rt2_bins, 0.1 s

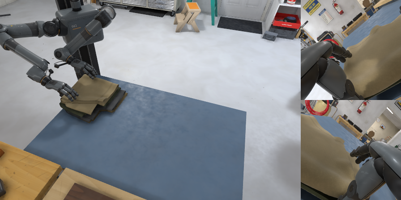R 557 -304 876, 34 24 -91, 75 51 41, 96, tips 18 -16 121, 29 108 123, 6 103 126, -17 102 123. L 441 -145 876, 34 24 -91, -76 -50 -42, 96, tips 18 18 120, 29 -106 124, 6 -107 125, -18 -104 122. Base. Camera 1557 -397 1701, -59 41 -70, 56 83 0

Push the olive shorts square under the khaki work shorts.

0 128 128 128 128 128 128 0 128 132 130 128 128 128 128 128 128 128 128 128 128 128 129 128 128 128 0 128 125 129 128 128 128 128 128 128 128 128 128 128 128 128
